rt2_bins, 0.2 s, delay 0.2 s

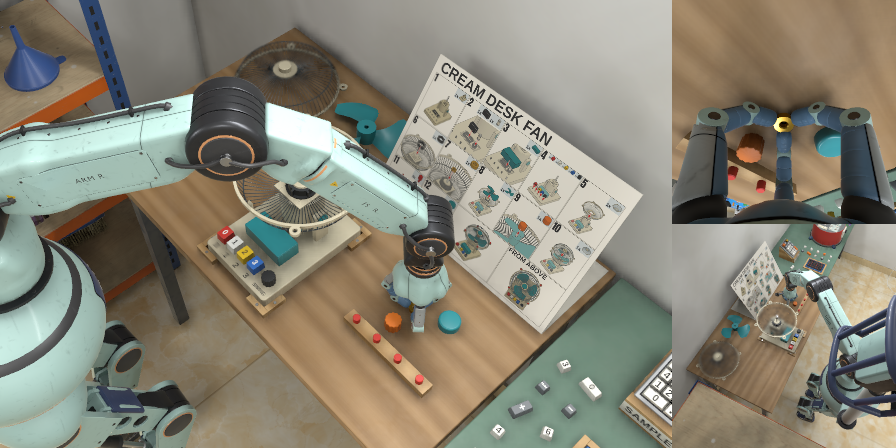R 465 -410 0, 0 0 -100, 28 -96 0, 19, tips 0 -18 133, 15 9 133, -15 8 133. Base. Camera -75 -794 1168, 39 43 -81, 74 -67 0

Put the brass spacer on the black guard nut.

0 128 128 144 128 128 128 251 128 129 128 128 128 128 128 128 128 128 128 128
